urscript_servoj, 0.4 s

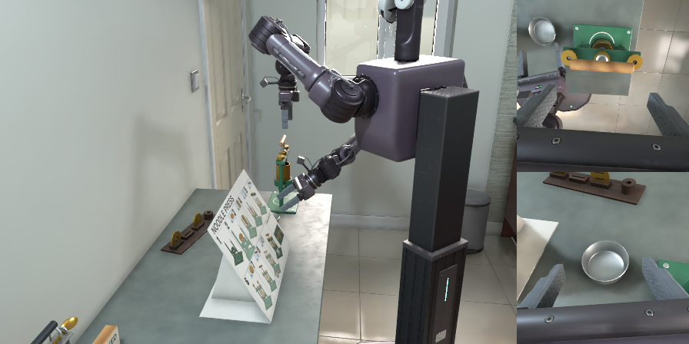R joints 64 8 -117 93 4 -31 -104, 382 226 87, 36 74 -57, 90 -44 0, 93. L joints 129 21 -123 94 -70 34 25, 512 110 342, 1 -1 -100, 73 -68 1, 110. Torso joints 851. Base. Camera -939 1109 809, 80 -48 -36, -52 -85 -3
servoj([1.1087, 0.1391, -2.0409, 1.6300, 0.0650, -0.5483, -1.8195]) # right
rq_move(40) # right
servoj([2.2478, 0.3703, -2.1478, 1.6416, -1.2193, 0.5930, 0.4434]) # left
rq_move(0) # left
set_torso([0.851])
set_base([0.000, 0.000, 0.0000])

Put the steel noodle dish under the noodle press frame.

servoj([1.1095, 0.1387, -2.0388, 1.6286, 0.0611, -0.5472, -1.8172]) # right
servoj([2.3806, 0.3060, -2.1140, 1.6739, -1.2350, 0.7276, 0.5275]) # left
